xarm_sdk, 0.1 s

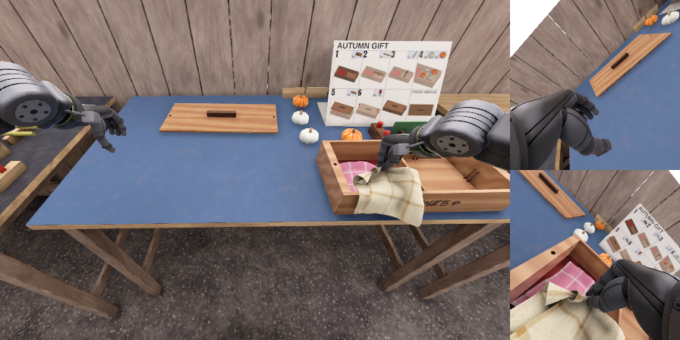R 510 -321 111, 0 0 -100, 100 3 0, 0, tips 10 32 105, 17 41 105, 3 41 106, -11 38 102, -23 40 92. L 535 334 172, 8 0 -100, -100 -1 -8, 44, tips 13 -11 105, 18 -67 105, 3 -68 105, -11 -68 102, -24 -70 92. Base. Head 0 46. Camera 133 0 482, 70 0 -72, 0 -100 0
right.set_servo_cartesian([509.8, -320.8, 110.6, -179.9, 0.0, 91.8])
right.set_gripper_position(0)
right.move_thumb(9.8, 31.8, 104.9)
right.move_index(16.7, 40.7, 104.9)
right.move_middle(2.5, 41.4, 106.0)
right.move_ring(-10.7, 38.4, 102.1)
right.move_little(-23.2, 39.7, 92.0)
left.set_servo_cartesian([534.7, 334.0, 172.0, -175.1, -0.3, -89.7])
left.set_gripper_position(467)
left.move_thumb(12.7, -10.9, 104.5)
left.move_index(17.5, -67.3, 105.4)
left.move_middle(3.0, -68.1, 105.2)
left.move_ring(-10.7, -68.0, 102.0)
left.move_little(-23.6, -69.9, 92.1)
base.move(0.0, 0.0, 0.0)
head.move(0.0, 45.8)

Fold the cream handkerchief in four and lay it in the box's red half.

right.set_servo_cartesian([517.7, -319.9, 104.9, -180.1, 0.0, 91.8])
right.move_thumb(14.4, 54.8, 95.4)
right.move_index(16.3, 29.0, 100.0)
right.move_middle(3.8, 34.3, 102.2)
right.move_ring(-10.7, 38.2, 102.0)
right.move_little(-23.2, 40.1, 92.0)
left.set_servo_cartesian([534.6, 334.1, 171.9, -175.1, -0.4, -89.7])
left.set_gripper_position(470)
left.move_thumb(12.8, -10.6, 104.5)
left.move_index(17.4, -67.2, 105.4)
left.move_middle(3.0, -67.8, 105.2)
left.move_ring(-10.7, -68.1, 102.0)
left.move_little(-23.5, -69.9, 92.1)
base.move(-0.1, 0.2, 0.0)
